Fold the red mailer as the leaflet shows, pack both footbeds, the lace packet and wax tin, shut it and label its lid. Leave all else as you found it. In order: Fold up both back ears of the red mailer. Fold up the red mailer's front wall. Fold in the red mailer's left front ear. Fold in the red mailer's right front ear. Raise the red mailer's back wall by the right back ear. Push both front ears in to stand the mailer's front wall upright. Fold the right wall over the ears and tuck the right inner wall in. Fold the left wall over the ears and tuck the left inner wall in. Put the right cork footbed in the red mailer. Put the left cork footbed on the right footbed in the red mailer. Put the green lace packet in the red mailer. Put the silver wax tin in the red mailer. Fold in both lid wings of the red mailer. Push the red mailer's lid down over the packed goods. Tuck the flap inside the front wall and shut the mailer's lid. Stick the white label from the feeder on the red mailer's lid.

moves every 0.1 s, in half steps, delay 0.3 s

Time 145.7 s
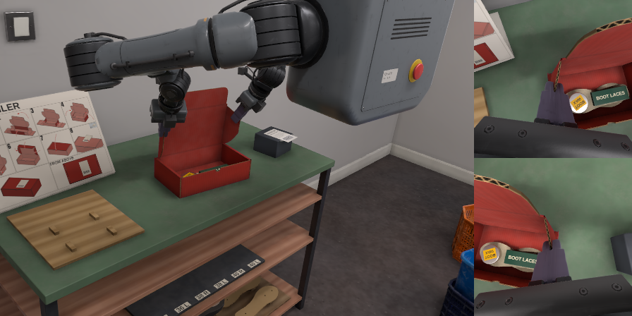C525 R510634610458584534559497580002e608558616 L457634569478584550593503536003e436560469

R511530467499524507500 L526530481508476497500
R520540464503508508507 L527540471510492501500
R524550465505498507500 L526548466510502504500
R521550468507494507500 L523550469509506505500
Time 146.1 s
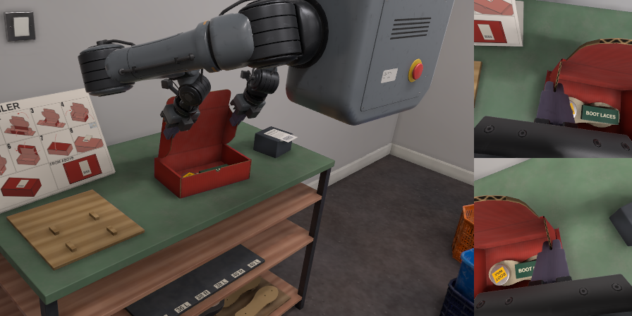C525 R510635606466581547582502557002e595564613 L461636569463581545576498565003e440565479

R519550474512490505500 L519550477510510510500
R516548480513490504500 L513548480510510512500
R508528491509492502500 L505530488505508510500
L501514496
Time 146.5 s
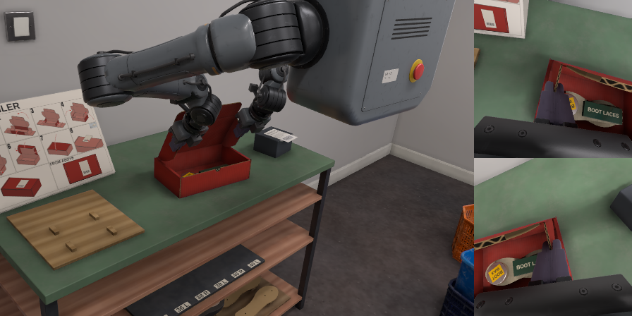C525 R514643599460574554584505555003e599569611 L466643563458575552575496566003e440568472

R500508500
hold
R500506500
hold
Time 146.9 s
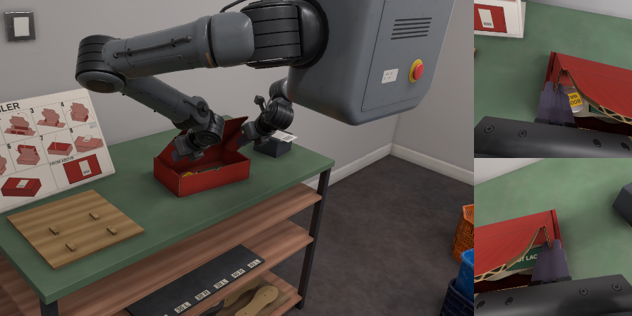C525 R516648597456568558581503559002e595562614 L468648560455568558578497563003e438561476

hold
L500504500499500499524
hold
hold
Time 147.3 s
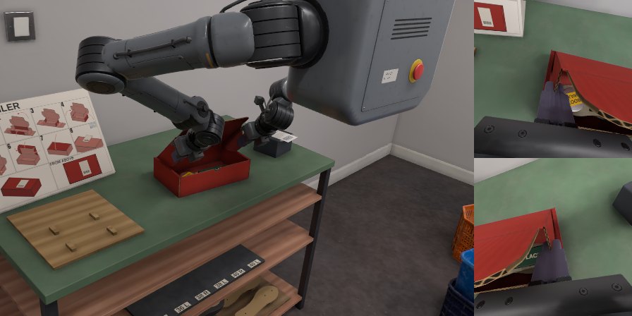C525 R516649597456569557581503559002e595562614 L468649560456569558578497563003e438561476

hold
hold
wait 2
R499504501499500499500
L507490490
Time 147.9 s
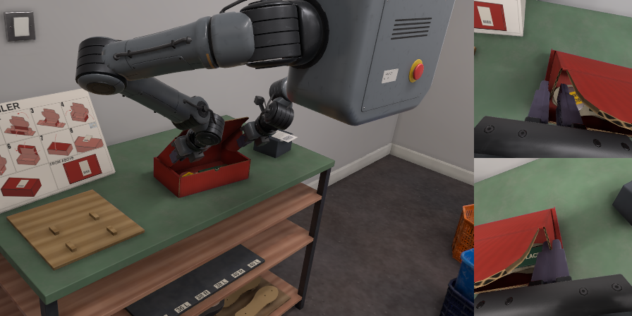C525 R516649597456569557581503559002e595562614 L468649560456569558578497563024e438562476

L519468474
L517458458
L502462448500500500503
L475472442500500500508
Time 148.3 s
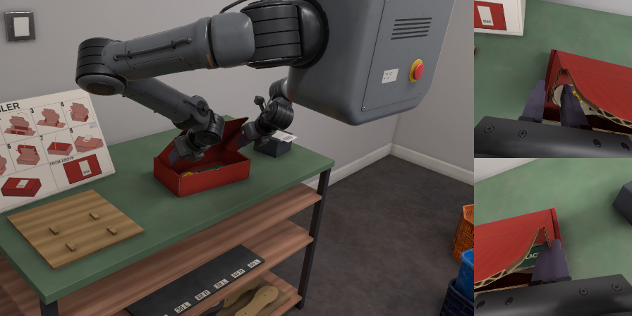C525 R516649597456569557581503559002e596563614 L468648559456569557578497563027e438562475

L447484437
L444486446498496493515
L462482468497488483500
L475478480495484476500
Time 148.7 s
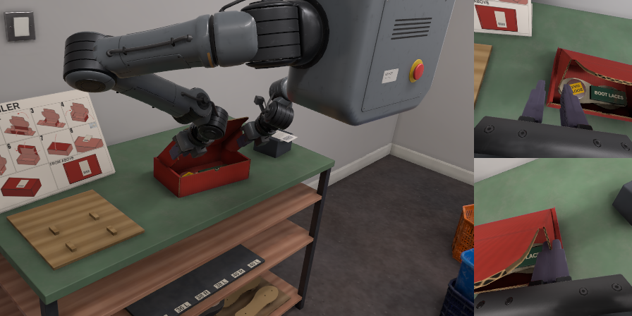C525 R516649597456569557581503559002e596562614 L468640548456569557578497563027e434556466

L481472488495480470507
L484464496496472463500e497480503
L489460500494468459506
L496456504491466454500
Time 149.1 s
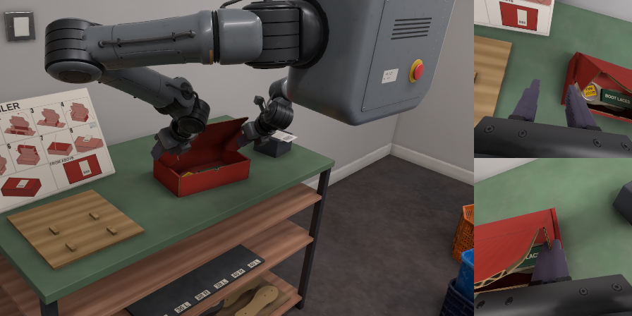C525 R516649597456569557581503559002e596562614 L459636540461575553572490568042e432550451

L503454508491462448508
L511456518491458448500
L522460526490456452510
L544468541487450461500
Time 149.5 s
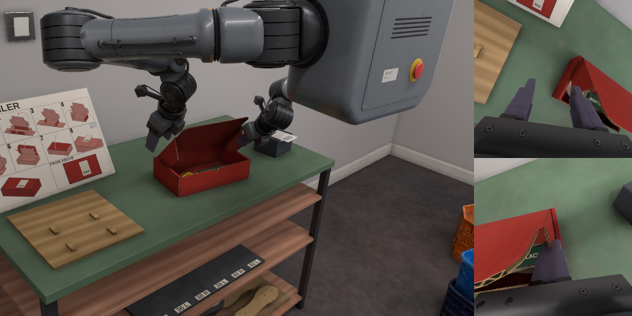C525 R516649597456569557581503559002e595562614 L457627539475587542549474583055e432545451

L562476554483446468509e512474614
L573486562481444474500e519456627
L576490562482444475509e532450619
L576496562482444475500e535468606
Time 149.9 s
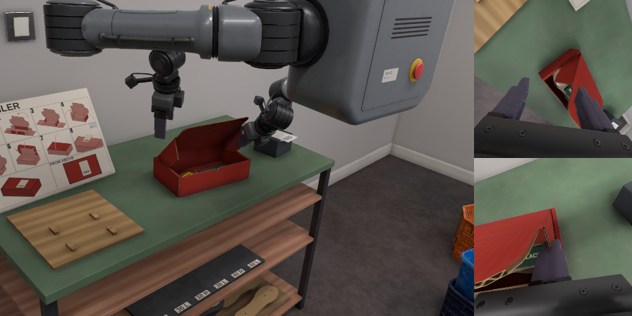C525 R516649597456569557581503559002e595562614 L462618545496595530506470595073e431540461

Re504504498 L577500561481446474503e542480596
L574518558486458479500e541500582
L567542551491472486500e539528569
L558562543495486493500e538540562
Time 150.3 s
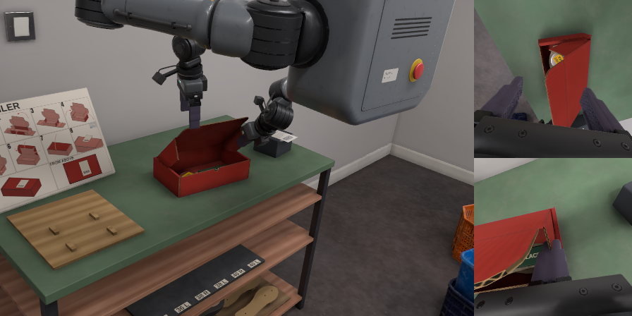C525 R516649597456569557581503559002e595561614 L479616559506599516461487591091e438532487

L547576535
L529572522
L513558509
L503532503
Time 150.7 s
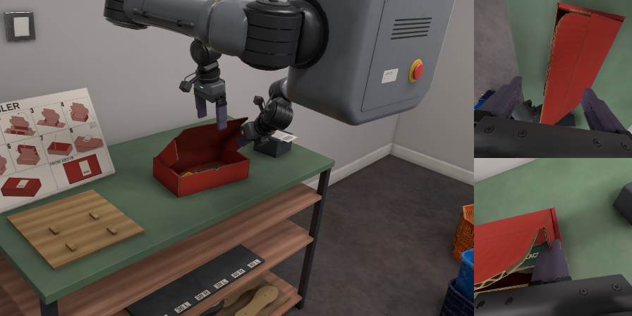C525 R516649597456569557581503559002e596563613 L494624570514599510440500580094e447535504

L501510499
hold
L503504497
R500500500500500500524
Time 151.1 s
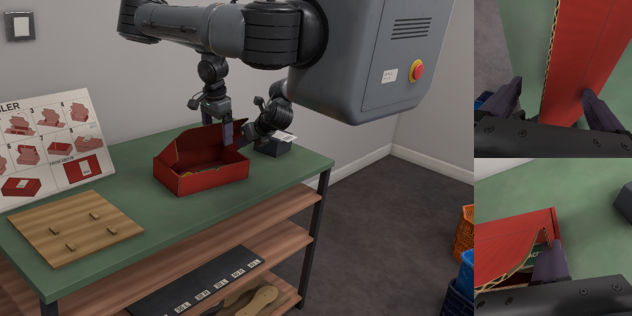C525 R516649597456569557581502559002e596563613 L498636574513599510440500580094e451543508

hold
hold
hold
hold
hold
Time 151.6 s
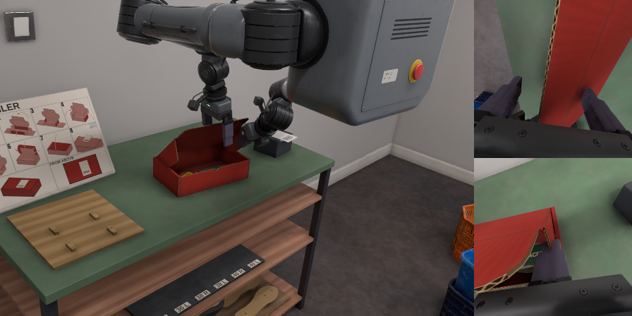C525 R516649597456569557581502559002e596563613 L498637574513599511440499580094e451543508

R503498497
R513480482499500499500
R528462466
R549460477500500500503
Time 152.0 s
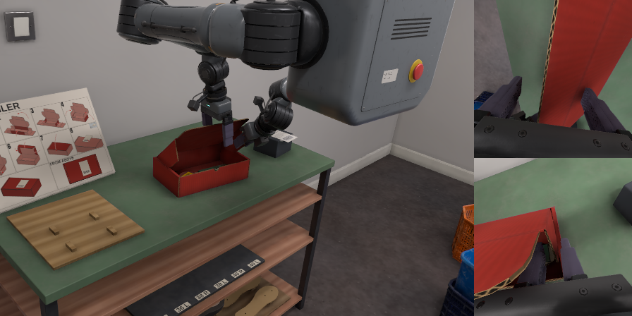C525 R516649597456569557581503559026e596563613 L498637574513599511440499580094e451543508

R558466496501500501509
R557478518
R554492530e510400531
R552498538499500499504e495384528
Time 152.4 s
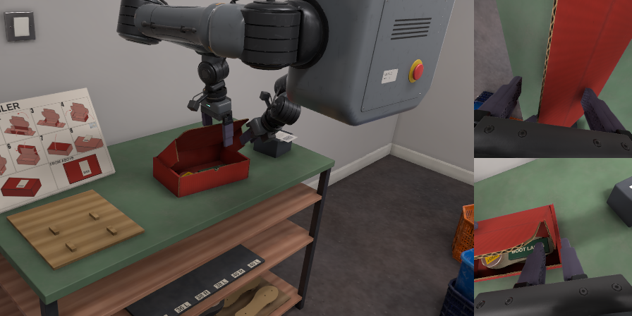C525 R522643592456570557581503559026e606569612 L498637574513599511440499580094e451543508

R539506547489500498500e506396520
R514512556477496498500e550432508
R490516561470492497500e575480496
R471516561466492496497e561508493
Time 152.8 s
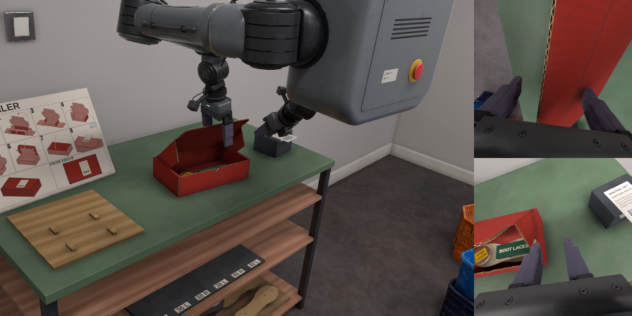C525 R535640598456570557581503559035e609550618 L498637574513599511440499580094e451543508

R461518562463492496500
R461518562462492497497
R463514561463492499500
R464514559465492497497
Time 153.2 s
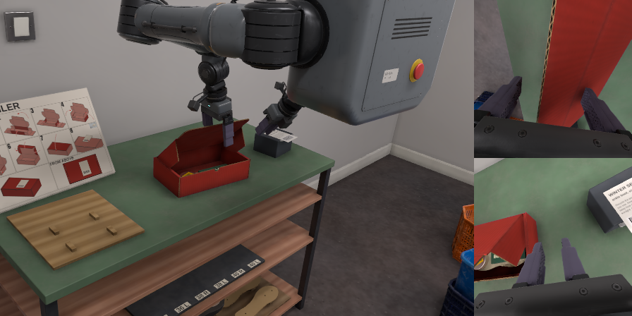C525 R533643611456581539578514561028e621542618 L498637574513599511440500580094e451543508

R460516553463492496500
R456516544463492496497
R444520528466490496500 L504512493
R428528510472490495497 L512526484
